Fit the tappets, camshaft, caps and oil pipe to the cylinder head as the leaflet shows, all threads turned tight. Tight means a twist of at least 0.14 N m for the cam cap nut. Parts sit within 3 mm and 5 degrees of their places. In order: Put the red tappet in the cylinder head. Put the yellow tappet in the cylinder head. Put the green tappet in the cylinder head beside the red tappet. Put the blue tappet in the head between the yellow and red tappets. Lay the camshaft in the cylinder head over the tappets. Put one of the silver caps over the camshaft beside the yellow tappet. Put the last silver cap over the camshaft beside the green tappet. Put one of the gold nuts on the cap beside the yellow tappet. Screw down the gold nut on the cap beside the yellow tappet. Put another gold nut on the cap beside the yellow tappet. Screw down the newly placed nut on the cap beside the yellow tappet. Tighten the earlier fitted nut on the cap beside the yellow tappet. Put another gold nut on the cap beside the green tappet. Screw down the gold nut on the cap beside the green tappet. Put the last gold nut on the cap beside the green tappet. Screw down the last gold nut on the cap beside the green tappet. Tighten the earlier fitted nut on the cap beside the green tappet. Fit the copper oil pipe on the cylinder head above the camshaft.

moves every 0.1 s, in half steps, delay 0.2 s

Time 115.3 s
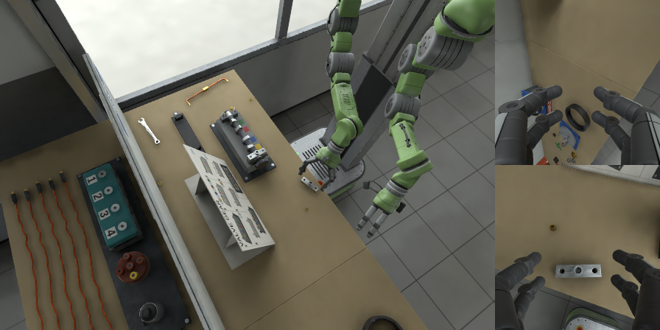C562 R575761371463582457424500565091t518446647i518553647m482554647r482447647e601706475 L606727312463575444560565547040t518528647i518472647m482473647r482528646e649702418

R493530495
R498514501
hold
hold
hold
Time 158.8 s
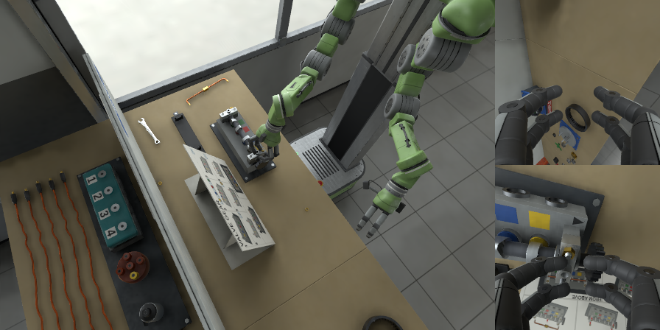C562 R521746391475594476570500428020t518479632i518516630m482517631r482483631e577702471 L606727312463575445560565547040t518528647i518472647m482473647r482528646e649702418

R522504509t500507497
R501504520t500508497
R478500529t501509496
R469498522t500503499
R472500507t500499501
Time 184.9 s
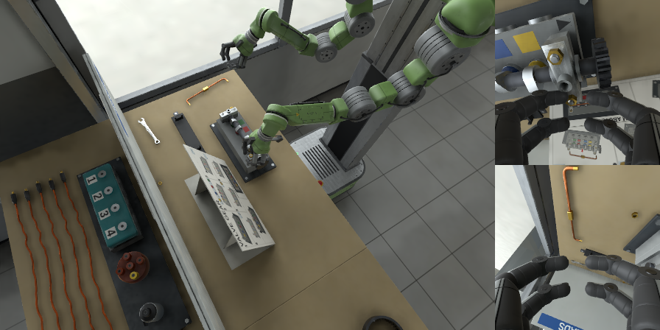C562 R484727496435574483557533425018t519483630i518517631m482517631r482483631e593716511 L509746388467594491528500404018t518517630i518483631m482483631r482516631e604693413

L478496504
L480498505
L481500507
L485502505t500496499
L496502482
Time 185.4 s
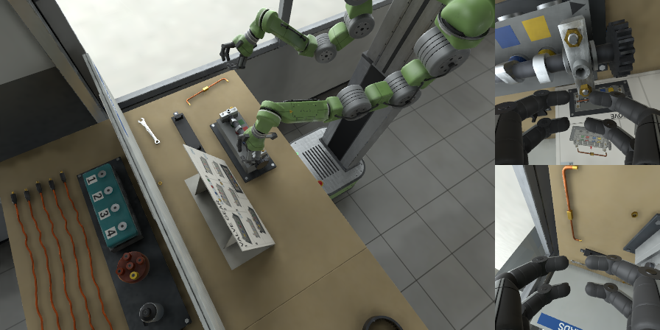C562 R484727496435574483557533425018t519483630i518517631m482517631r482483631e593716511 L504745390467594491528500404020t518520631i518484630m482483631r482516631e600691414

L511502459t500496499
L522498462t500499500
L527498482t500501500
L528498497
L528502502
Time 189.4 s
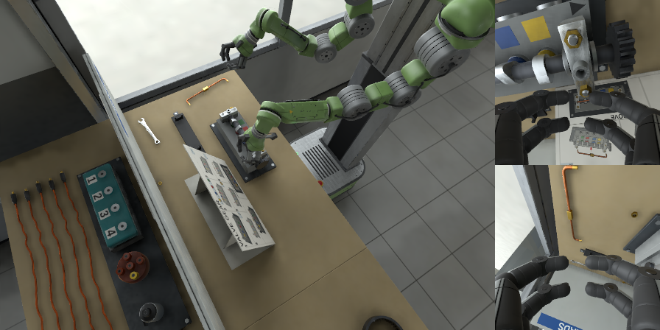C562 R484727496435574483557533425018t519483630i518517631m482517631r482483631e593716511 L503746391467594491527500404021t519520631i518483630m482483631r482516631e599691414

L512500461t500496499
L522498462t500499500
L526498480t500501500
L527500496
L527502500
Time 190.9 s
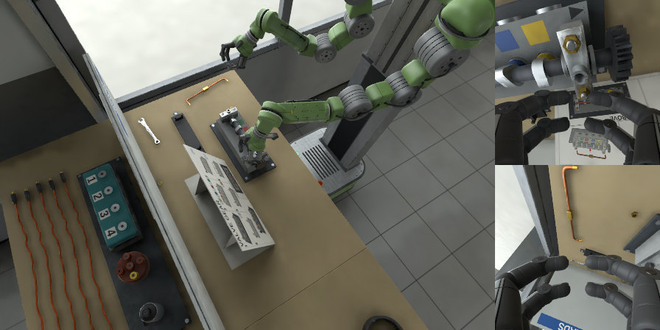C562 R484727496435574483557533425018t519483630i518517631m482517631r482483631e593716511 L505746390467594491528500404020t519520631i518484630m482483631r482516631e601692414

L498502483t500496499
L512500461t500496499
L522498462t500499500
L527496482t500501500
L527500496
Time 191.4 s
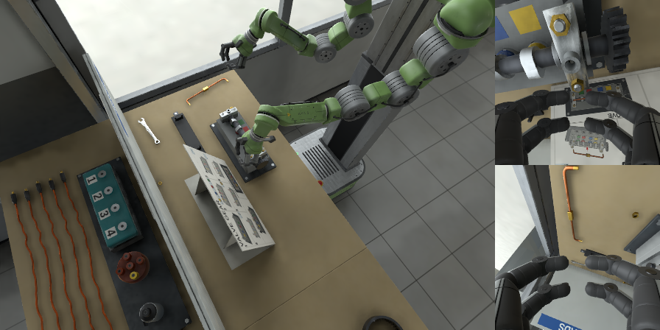C562 R484727496435574483557533425018t519483630i518517631m482517631r482483631e593716511 L503746386467594491528500404016t519515630i518483630m482483631r482516631e598690413

L527502500
L529506504i500505499
L525504505i500507498
L512504519i500508498
L495502531i500508497
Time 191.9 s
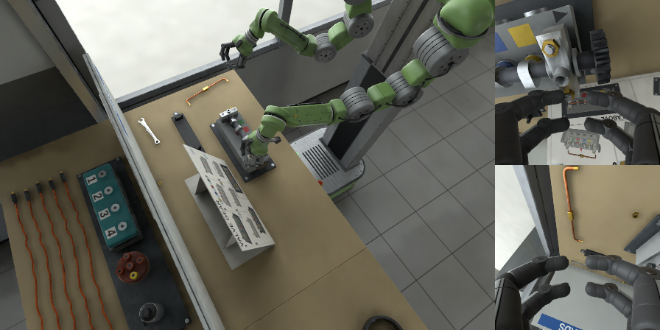C562 R484727496435574483557533425018t519483630i518517631m482517631r482483631e593716511 L508746386467594491528500404022t519517630i518478632m482483631r482516631e603693413

L484500526i500504498
L479498512i500499500
L478498504
L476498505
L478498509
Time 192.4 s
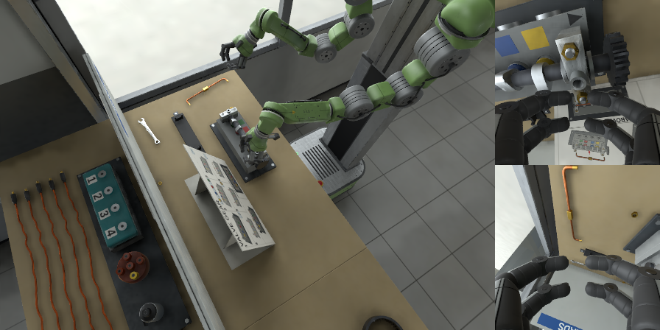C562 R484727496435574483557533425018t519483630i518517631m482517631r482483631e593716511 L506746390468594491528500404018t519519631i518485630m482483631r482516631e602693414

L481500507t500495499
L494502492
L505500475t500496499
L507496474
Lt500501500
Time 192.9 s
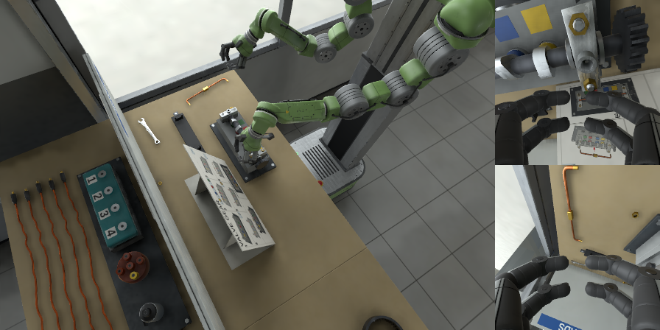C562 R484727496435574483557533425018t519483630i518517631m482517631r482483631e593716511 L501747390468594491527500404016t519516631i518484630m482483631r482516631e597690414

hold
hold
L505498493t500501500
L513500485
L520500486
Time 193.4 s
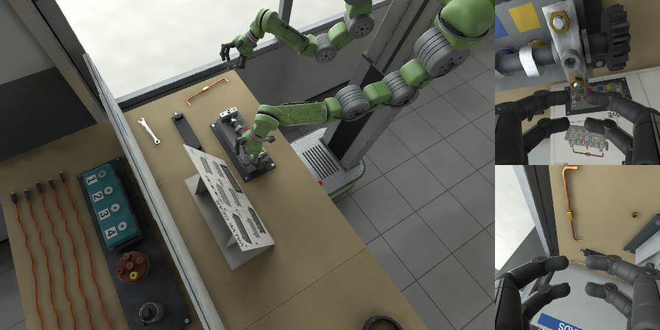C562 R484727496435574483557533425018t519483630i518517631m482517631r482483631e593716511 L502746387467594491528500404017t519516630i518484630m482483631r482516631e598690412

L525498492
L526498498
L527504500i500501500
L531508505i500503498
L535508512
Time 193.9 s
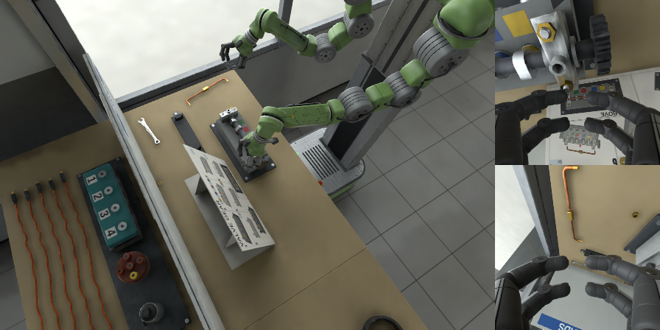C562 R484727496435574483557533425018t519483630i518517631m482517631r482483631e593716511 L505745385466594491528501404020t519517630i518480632m482483631r482516631e601691412

L529508526i500506496
L505502533i500508497
L486502525i500504499
L476502510i500500501
L474502502
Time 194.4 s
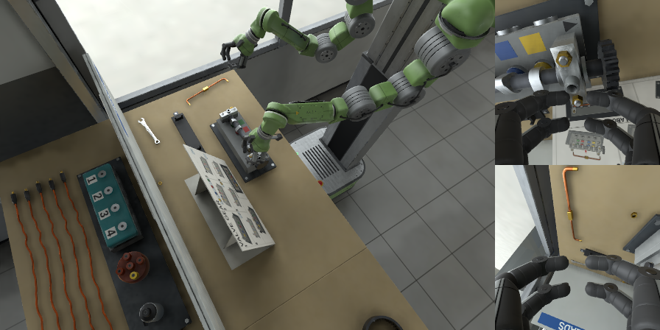C562 R485726496435574483557533425018t519483630i518517631m482517631r482483631e593716511 L509746390467594491528500404017t519517630i518484629m482483631r482516631e604693414

L475498504
L482500509
L486500507t500497500
L500500482t500496500
L513500458
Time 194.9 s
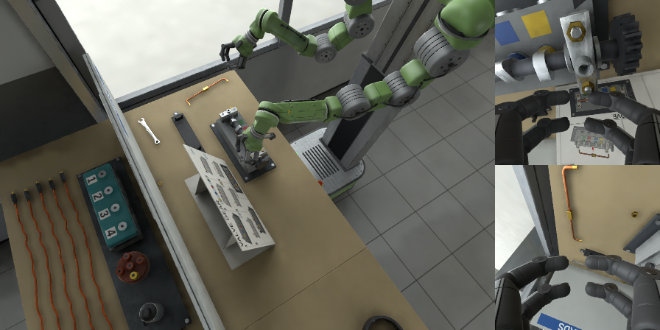C562 R484727496435574483557533425018t519483630i518517631m482517631r482483631e593716511 L502746391467594491527500404019t519518631i518484631m482483631r482516631e598690414

L522498462t500499500
L525498483t500501500
L529500495
L528502497i500507497
L527500500i500509496
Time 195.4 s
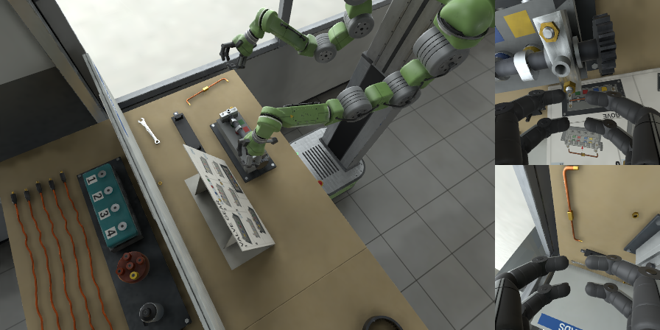C562 R484727496435574483557533425018t519483630i518517631m482517631r482483631e593716511 L505746386467594491528501404024t519516631i518477633m482483631r482516631e600691412

L525500501i500512495
L516500510i500514493
L504500518i500515492
L500500513i500516492
L503498505i500513493
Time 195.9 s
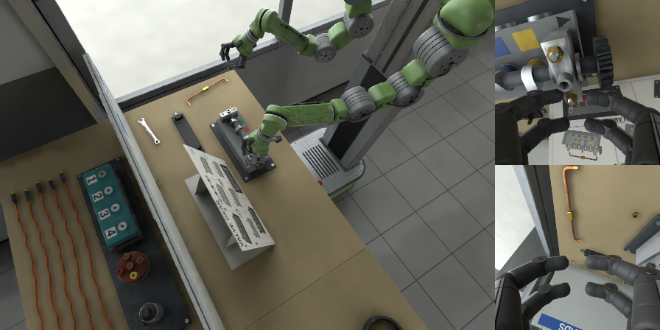C562 R484727496435574483557533425018t519483630i518517631m482517631r482483631e593716511 L508746388467594491528501404022t519517631i518479632m482483631r482516631e604693414

hold
Li500511494
L504496496i500506497m500501500r500499500
L494492496i500497503m500501500r500500499
L484490495500502500500i500493504m500501500r500500499
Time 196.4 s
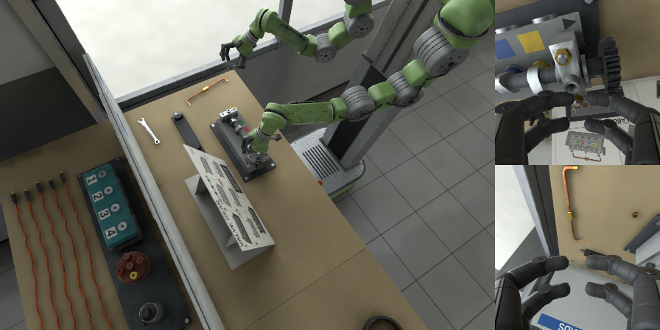C562 R484727496435574483557533425018t519483630i518517631m482517631r482483631e593716511 L508746389467594491528500404010t519517631i518491626m482483631r482516631e604693414

Lm500499500r500501500
L496498500m500499500
L503502501r500500501
L503502501
L504502500
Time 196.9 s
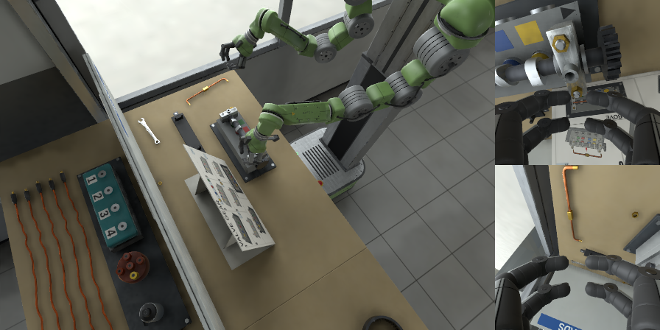C562 R484727496435574483557533425018t519483630i518517631m482517631r482483631e593716511 L506745388467594491527500404017t519517631i518484630m482483631r482517630e601692413

L502502499
hold
hold
hold
L504498500
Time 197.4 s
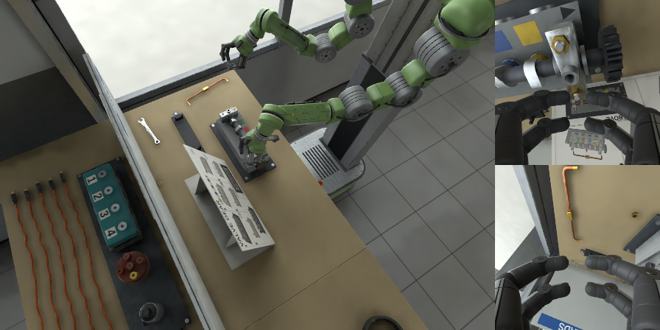C562 R484727496435574483557533425018t519483630i518517631m482517631r482483631e593716511 L506746388467594491527500404017t519517631i518484630m482483631r482516631e601692413

hold
Lt500497500i500502501m500503500r500497500
Lt500494500i500504501m500505500r500495500
Li500505500r500495499
Lt500496500i500505500m500505500r500494500
Lt500499500i500500499m500505500r500495500
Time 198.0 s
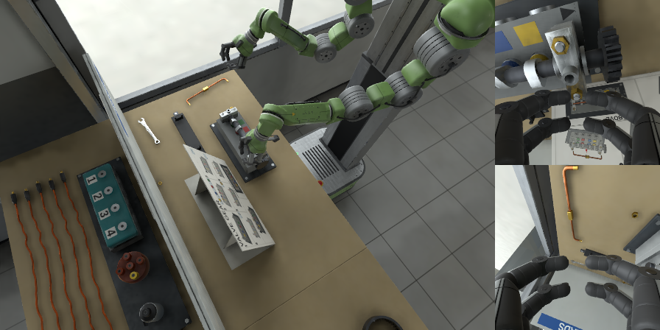C562 R484727496435574483557533425018t519483630i518517631m482517631r482483631e593716511 L506746388467594491527500404013t519514631i518485631m482485631r482514631e601692413

Lt500502499m500505500r500495500
Lt500502499i500499499m500505500r500495500
Lm500505500r500496500
Lt500496498i500506497m500504497r500495497
hold
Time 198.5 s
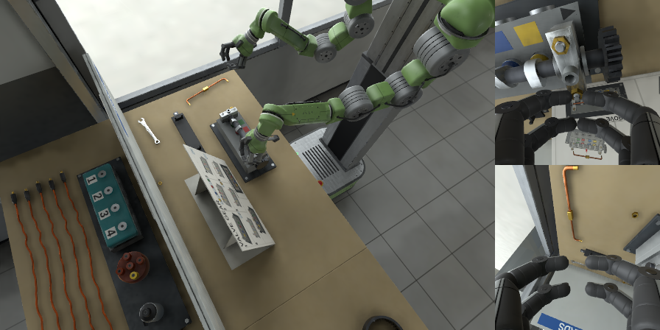C562 R484727496435574483557533425018t519483630i518517631m482517631r482483631e593716511 L506746388467594491527500404011t519513630i518486631m482492631r482507631e601692413

Lt500495498i500507497m500504496
Lt500497499i500506498
Lr500496497
Lt500496499i500507497m500505497r500495497
Lt500495498i500508496m500506497r500494496
Li500509495m500507496r500493496
Lt500494497i500511495m500508496r500492496
L502500499500502500500i500511494m500509495r500491495
L503500501500512500500
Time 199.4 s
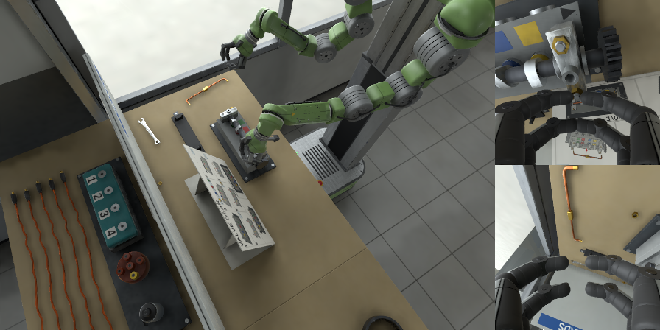C562 R484727496435574483557533425018t519483630i518517631m482517631r482483631e593716511 L506746388467594491527500404008t519510630i518487630m482494629r482505630e601692413

L501500502501522502500t500493496i500513493m500510494r500490494
L502500504501526502500
L502500504500528500500t500492495i500515492m500512493r500488493
L502500504500530500500
L502500504500530500500t500491495i500516491m500513492r500487492
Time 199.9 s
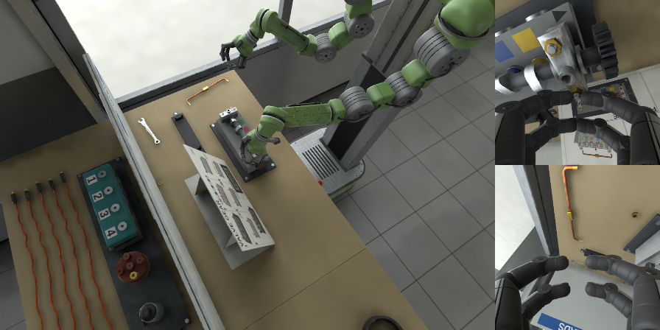C562 R484727496435574483557533425018t519483630i518517631m482517631r482483631e593716511 L506746389466594496513500401007t519511630i518487631m482494629r482505630e602692412

L502500504500528500500t500490494i500517490m500514491r500486491
L504500503500528500500
L504502503501528502500t500489493i500518488m500515490r500485489
L504502503499530503500i500519488m500516489r500484489
L504502504498530501500t499488492i500520487m500517488r500484488
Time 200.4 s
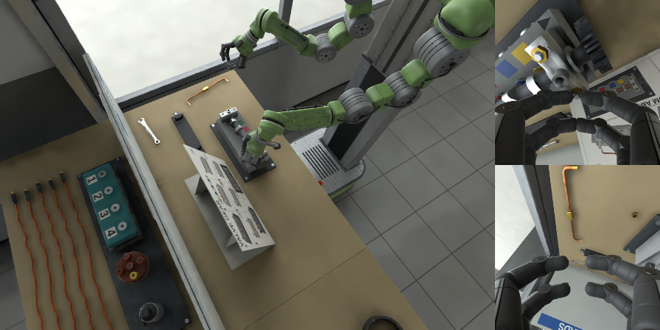C562 R484727496435574483557533425018t519483630i518517631m482517631r482483631e593716511 L506746390467594506485501401008t519511630i518487631m482494630r482505630e600691410

L504502503500528500500i500521486r500483488
L504502503500518500500
Lt500486491i500522485m500518488r500482487
Lt501485490i500523484m500519487r500481486
hold
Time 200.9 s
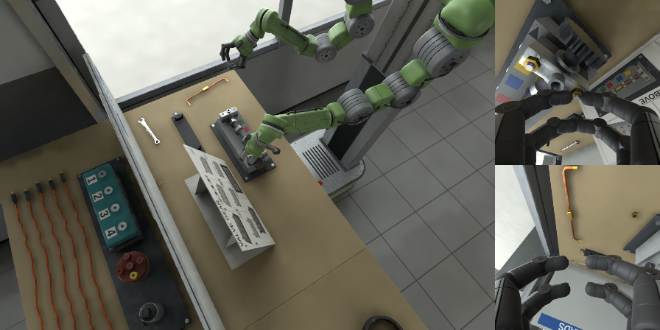C562 R484727496435574483557533425018t519483630i518517631m482517631r482483631e593716511 L506746391468594511467500406009t518511631i518487631m482494629r482505629e600691409

Lt500488492i500519488m500515490r500485489
Lt500496498i500507497m500506497r500494497
Lt499500500i500500501m500500501r500500501
Lt500502500i500499500m500499500r500501500
Lt500502500i500497500m500498499r500501499
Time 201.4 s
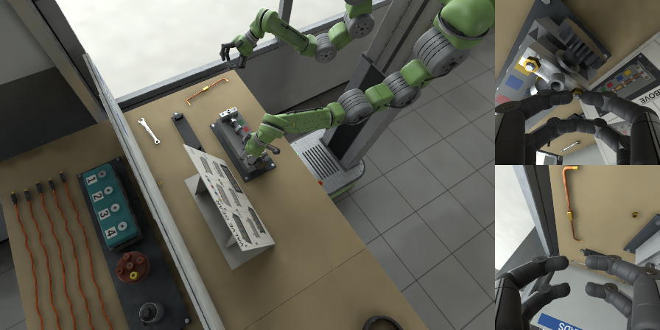C562 R484727496435574483557533425018t519483630i518517631m482517631r482483631e593716511 L506746391468594511467500406009t519511631i518487631m482494629r482505630e600691409

Lt500503500i500497500m500498499r500502499
Lt500506500i500494500m500493500r500507500
Li500493500m500492501r500509501
hold
Lt500501500i500496500
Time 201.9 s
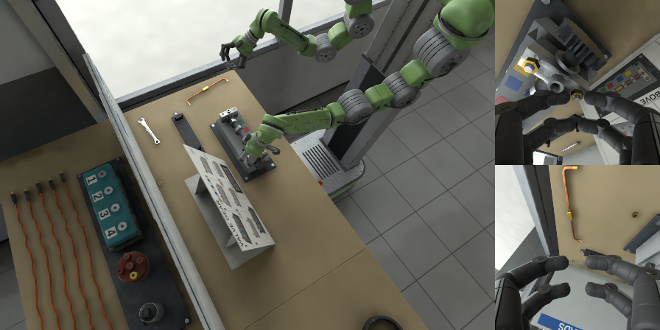C562 R484727496435574483557533425018t519483630i518517631m482517631r482483631e593716511 L506746391468594511467500406017t518516631i518483631m482489630r482510630e600691409

Lt500499500i500499500r500502500
Lt500498500i500501500
Li500502500
L502496499
Li500503500
L502494499i500503500
L503492501i500503500
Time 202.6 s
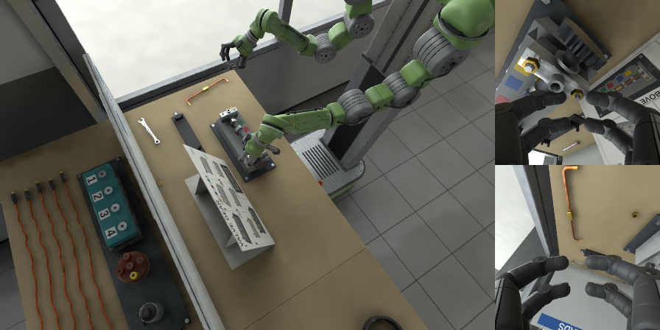C562 R484727496435574483557533425018t519483630i518517631m482517631r482483631e593716511 L506746391468594511467500406021t519517631i518480631m482484630r482516631e600691409

hold
hold
hold
L504488500500494500500
L509478500500484500500
